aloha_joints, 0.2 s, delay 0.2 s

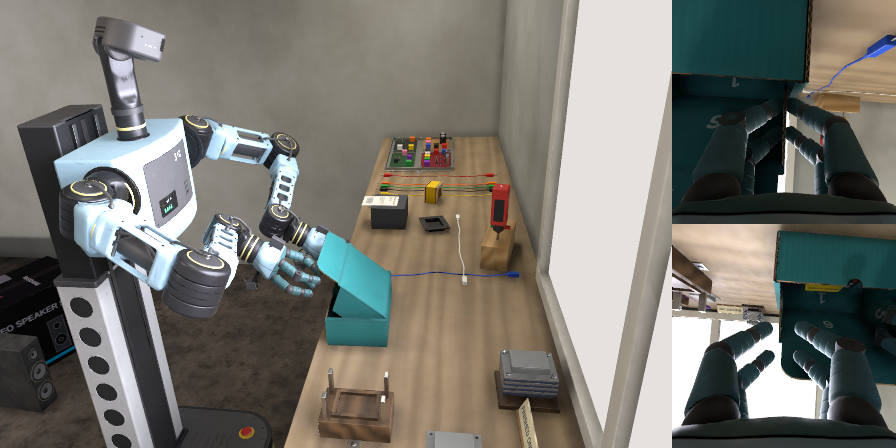R joints 75 29 -107 134 7 -101 11, 430 -53 156, 86 1 -52, -5 100 -8, 22, tips 18 -19 131, 19 19 131, -19 19 131, -19 -19 131. L joints 62 48 -101 126 -6 -79 12, 494 134 103, 87 1 -50, -4 100 -5, 0, tips 18 8 130, 19 -6 130, -19 -6 131, -19 7 130. Torso joints 651. Base. Camera 692 -1074 776, -17 89 -42, 98 16 -6
[1.078, 0.840, -1.756, 2.200, -0.110, -1.372, 0.210, 0.00, 0.018, 0.008, 0.130, 0.019, -0.006, 0.130, -0.019, -0.006, 0.131, -0.019, 0.007, 0.130, 1.302, 0.509, -1.873, 2.335, 0.119, -1.768, 0.197, 0.20, 0.018, -0.019, 0.131, 0.019, 0.019, 0.131, -0.019, 0.019, 0.131, -0.019, -0.019, 0.131, 0.651, 0.000, 0.000, 0.000]

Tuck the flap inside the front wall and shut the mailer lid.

[1.078, 0.840, -1.756, 2.200, -0.110, -1.371, 0.211, 0.00, 0.018, -0.006, 0.124, 0.019, 0.013, 0.119, -0.019, 0.015, 0.118, -0.019, -0.011, 0.120, 1.545, 0.288, -1.870, 2.370, 0.442, -1.912, -0.386, 0.20, 0.018, -0.019, 0.131, 0.019, 0.019, 0.131, -0.019, 0.020, 0.131, -0.019, -0.020, 0.131, 0.651, 0.000, 0.000, 0.000]
